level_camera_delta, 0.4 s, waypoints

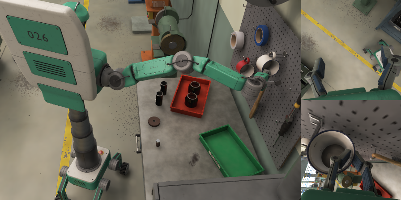R 603 925 1104, 62 23 75, 4 94 -33, 4. L -647 1162 1705, 26 90 35, 81 -1 -58, 116. Base. Camera 1494, 2 71 70, 100 -2 0

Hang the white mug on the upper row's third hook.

R513502498496499492496 L500500500 B500500500
